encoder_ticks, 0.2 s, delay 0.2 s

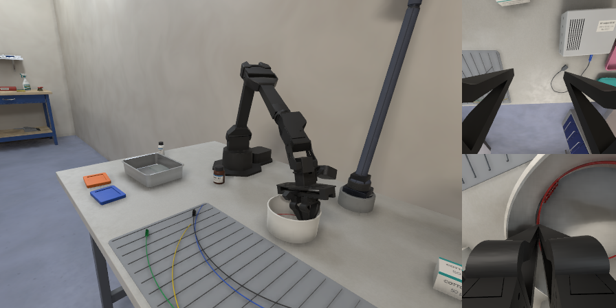R joints 64 25 95 5 42 -109, 267 -12 29, 8 30 -95, -15 -94 -31, 0. L joints 30 -11 100 -4 89 27, 334 330 230, 5 5 -100, 5 100 6, 66. Camera 760 235 373, -65 -69 -30, -73 68 3
2781,2331,3132,2102,2525,803,0,2387,1927,3189,2001,3064,2355,66

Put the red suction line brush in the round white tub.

2798,2331,3150,2027,2489,907,0,2387,1927,3189,2001,3064,2355,66
